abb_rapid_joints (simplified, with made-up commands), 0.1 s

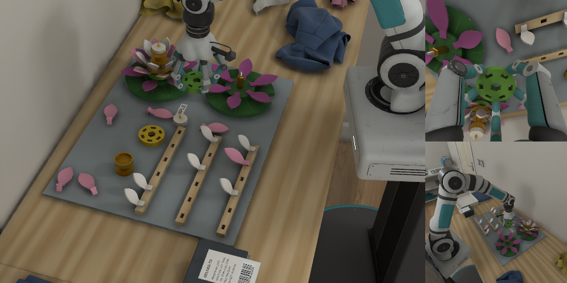R joints 14 22 110 2 48 -20, 544 -114 129, 1 2 -100, 100 8 1, 71, tips 0 -44 146, 41 -14 146, 25 35 146, -26 35 147, -41 -14 146. Torso joints 622. Base. Camera 488 1230 1246, 0 -71 -71, -100 -3 3
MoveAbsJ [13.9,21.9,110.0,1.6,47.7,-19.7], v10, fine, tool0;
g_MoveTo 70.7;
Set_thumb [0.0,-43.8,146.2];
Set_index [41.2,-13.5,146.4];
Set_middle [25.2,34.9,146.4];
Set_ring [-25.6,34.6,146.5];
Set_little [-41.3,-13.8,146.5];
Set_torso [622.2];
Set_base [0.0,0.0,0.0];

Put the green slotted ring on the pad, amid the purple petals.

MoveAbsJ [19.8,17.2,117.0,1.4,46.0,-22.6], v400, fine, tool0;
g_MoveTo 55.5;
Set_thumb [0.0,-35.9,144.2];
Set_index [29.2,-9.5,143.4];
Set_middle [18.2,25.0,143.4];
Set_ring [-18.6,24.7,143.5];
Set_little [-29.3,-9.8,143.5];
Set_base [0.0,0.1,0.0];
